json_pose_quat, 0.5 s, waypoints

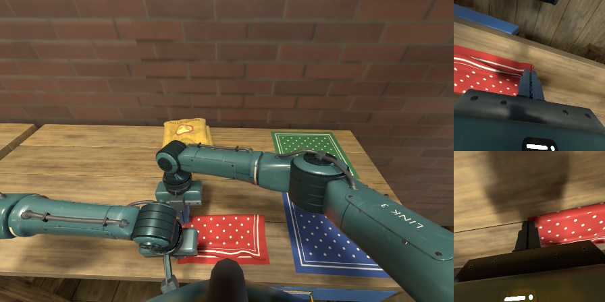R 412 120 835, -18 -1 -98, 3 -100 0, 2. L 319 119 834, 17 0 -99, -2 100 -1, 2. Base. Head 0 42. Camera 112 0 1361, 74 0 -67, 0 -100 0
{"right": {"position": [0.412, 0.120, 0.835], "rotation": [0.003, 0.996, 0.015, -0.089], "gripper": 0.002}, "left": {"position": [0.319, 0.119, 0.834], "rotation": [0.086, -0.012, 0.996, -0.003], "gripper": 0.002}, "base": [0.000, 0.000, 0.000], "head": [0.001, 0.733]}

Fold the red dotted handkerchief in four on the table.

{"right": {"position": [0.413, 0.116, 0.832], "rotation": [0.005, 0.996, 0.014, -0.089], "gripper": 0.000}, "left": {"position": [0.319, 0.117, 0.831], "rotation": [0.085, -0.013, 0.996, -0.002], "gripper": 0.005}, "head": [0.001, 0.736]}
